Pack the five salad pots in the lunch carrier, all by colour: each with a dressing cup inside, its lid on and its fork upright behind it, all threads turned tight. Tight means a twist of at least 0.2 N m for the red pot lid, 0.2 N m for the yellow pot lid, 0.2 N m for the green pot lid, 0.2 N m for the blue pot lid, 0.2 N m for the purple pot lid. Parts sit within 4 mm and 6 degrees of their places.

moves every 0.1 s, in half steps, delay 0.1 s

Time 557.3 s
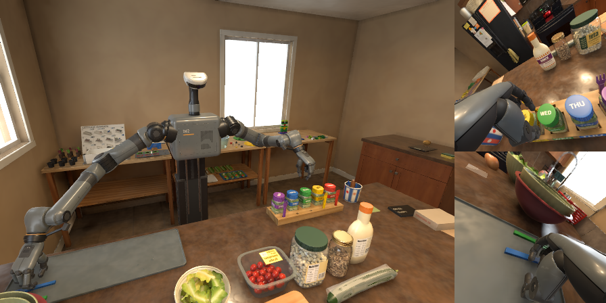C519 R334670399500600500504500400012t517527608i526566609m506544574r487540566e347599508 L608624525501600500435500576016t517477623i526431625m506457574r487460567e558601624

R535474493500496500500i500500499
R544482492
R542488491500498500500
R526494493
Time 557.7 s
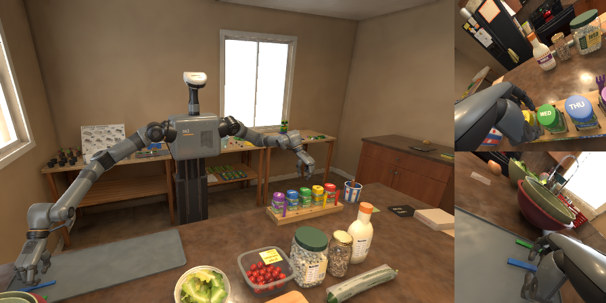C519 R340666398500600500506500400012t517526608i526566609m506544574r487540566e347598508 L608624525501600500435500576016t517477623i526431625m506457574r487460567e558601624

hold
hold
hold
hold
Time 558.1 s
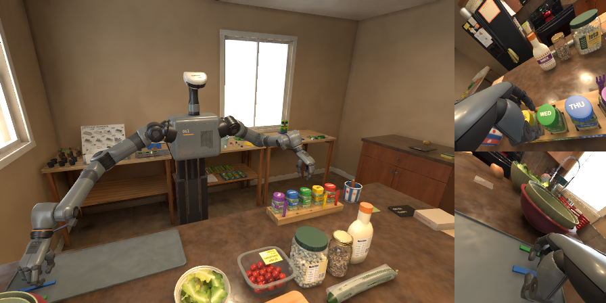C519 R343665397500600500506500400012t517526608i526566609m506544574r487540566e347599508 L608624525501600500435500576016t517477623i526431625m506457574r487460567e558601624

hold
R502522496
R500542494500498500500
R502546496
R501534498
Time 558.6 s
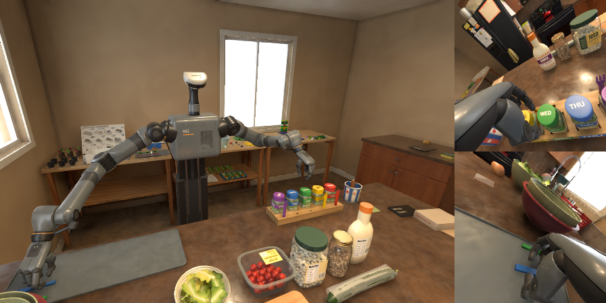C519 R343669396500600500507500400012t517526608i526566609m506544574r487540566e349601507 L608624525501600500435500576016t517477623i526431625m506457574r487460567e558601624

R500520500
hold
R500510500502500501500
Ri500500501
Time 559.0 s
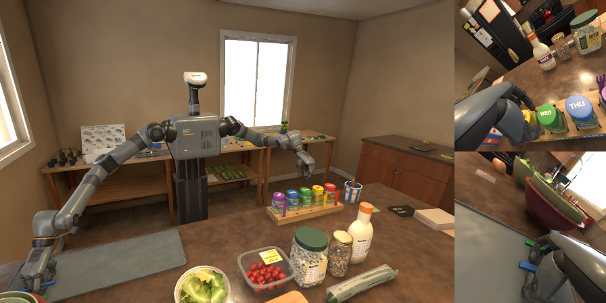C519 R343673396500600500507500400012t517527607i526566608m506544574r487540566e351602505 L608624525501600500435501576016t517477623i526431625m506457574r487460567e558601624

Ri500500501
R499508502
R499506502
R499502502
